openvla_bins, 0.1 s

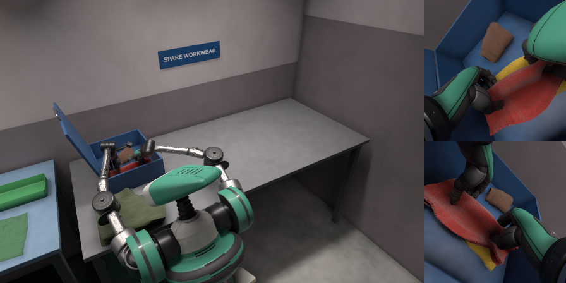R -406 136 1578, -4 78 63, -66 -49 57, 6, tips 16 39 123, 20 61 127, 3 59 127, -13 53 122, -28 52 109. L -521 168 1548, 12 92 38, 40 31 -86, 41, tips 15 -19 124, 21 -75 125, 4 -75 125, -12 -76 122, -27 -78 109. Base. Camera 1003, -4 -84 -55

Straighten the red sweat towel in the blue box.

128 128 128 128 128 128 0 128 128 128 128 128 128 128 128 128 128 128 128 128 128 128 128 128 128 128 128 128 113 128 128 128 128 128 128 128 128 128 128 129 127 128 128 128 128 128 128
